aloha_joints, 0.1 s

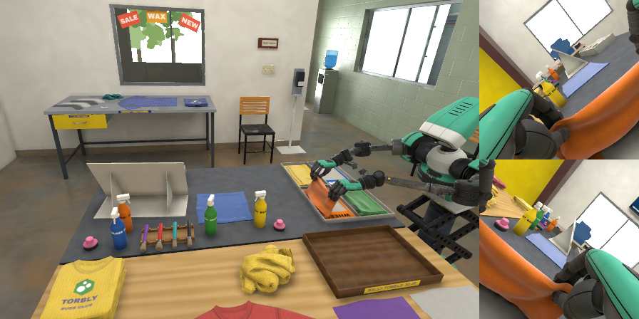R joints 91 33 -68 81 27 -48 50, 785 -115 104, 53 5 -85, 84 13 53, 0, tips 13 45 122, 21 57 126, 3 57 125, -13 50 122, -27 52 110. L joints 113 29 -101 75 38 -37 67, 791 74 105, 51 -9 -86, -84 18 -52, 0, tips 20 -46 122, 21 -62 127, 5 -54 125, -13 -49 121, -28 -51 109. Torso joints 133. Base. Camera 1515 1087 806, -22 -88 -41, -97 23 4
[1.979, 0.506, -1.758, 1.316, 0.660, -0.646, 1.175, 0.00, 0.020, -0.046, 0.122, 0.021, -0.062, 0.127, 0.005, -0.054, 0.125, -0.013, -0.049, 0.121, -0.028, -0.051, 0.109, 1.584, 0.573, -1.183, 1.405, 0.464, -0.833, 0.874, 0.00, 0.013, 0.045, 0.122, 0.021, 0.057, 0.126, 0.003, 0.057, 0.125, -0.013, 0.050, 0.122, -0.027, 0.052, 0.110, 0.133, 0.000, 0.000, 0.000]

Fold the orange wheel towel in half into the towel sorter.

[1.969, 0.520, -1.754, 1.345, 0.624, -0.658, 1.200, 0.00, 0.021, -0.079, 0.101, 0.020, -0.032, 0.113, 0.005, -0.043, 0.119, -0.013, -0.050, 0.121, -0.028, -0.052, 0.109, 1.573, 0.580, -1.182, 1.420, 0.453, -0.836, 0.885, 0.00, 0.021, 0.079, 0.100, 0.020, 0.032, 0.114, 0.005, 0.045, 0.119, -0.013, 0.050, 0.122, -0.027, 0.052, 0.110, 0.133, 0.000, 0.000, 0.000]
